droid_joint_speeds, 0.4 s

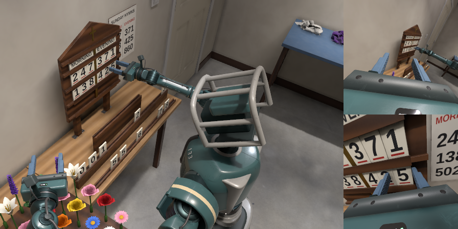R joints 50 47 -42 76 24 -11 -143, 726 -354 320, 99 15 -1, 15 -99 0, 58. L joints 103 97 -89 110 -18 37 -65, 461 334 479, 67 -74 -3, -74 -67 0, 62. Torso joints 362. Base. Camera -33 686 1212, 27 -68 -68, -87 -47 13

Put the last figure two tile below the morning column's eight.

[-0.90, -0.01, 0.81, 0.66, -0.38, -0.20, 0.01, 0.43, 0.00, 0.00, 0.00, 0.00, 0.00, 0.00, 0.00, 0.44, -0.001, 0.000, 0.000, 0.000]
